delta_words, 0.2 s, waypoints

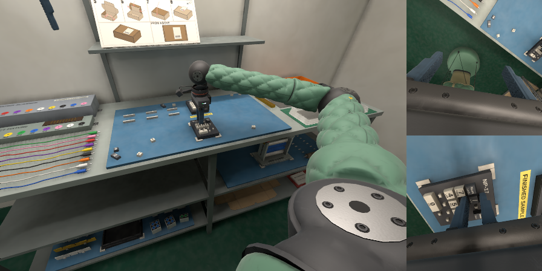R -13 409 666, 0 100 0, -32 0 95, 21. L -351 26 375, 0 100 0, 77 0 64, 110. Base. Camera 462, 0 60 80, 100 0 0

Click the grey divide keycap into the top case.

R right 0 tipaway 0 L right 0 tipaway 0 B499500500
